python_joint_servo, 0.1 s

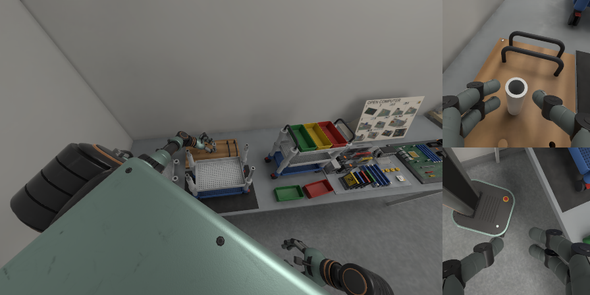R joints -34 14 135 36 -95 -7, 232 -169 215, -1 42 -91, 94 32 14, 30, tips 0 -24 145, 12 23 146, -12 23 147. L joints 12 28 47 89 -48 -2, 556 392 91, 62 -45 -64, -58 -81 0, 38, tips 0 28 145, 12 -27 147, -12 -27 147. Torso joints 879. Base. Head 33 55. Camera 113 40 878, 48 31 -82, 55 -84 0
right.servo_j([-0.598, 0.250, 2.362, 0.636, -1.662, -0.117])
right.gripper.move(0.030)
right.move_thumb(0.000, -0.024, 0.145)
right.move_index(0.012, 0.023, 0.146)
right.move_middle(-0.012, 0.023, 0.147)
left.servo_j([0.212, 0.480, 0.814, 1.556, -0.842, -0.030])
left.gripper.move(0.038)
left.move_thumb(0.000, 0.028, 0.145)
left.move_index(0.012, -0.027, 0.147)
left.move_middle(-0.012, -0.027, 0.147)
torso.move(0.879)
base.move(0.000, 0.000, 0.000)
head.move(0.577, 0.960)

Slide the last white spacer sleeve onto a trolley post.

right.servo_j([-0.599, 0.250, 2.363, 0.636, -1.661, -0.117])
right.move_index(0.012, 0.024, 0.146)
right.move_middle(-0.012, 0.023, 0.146)
left.servo_j([0.233, 0.469, 0.780, 1.553, -0.839, -0.051])
left.move_thumb(0.000, 0.027, 0.146)
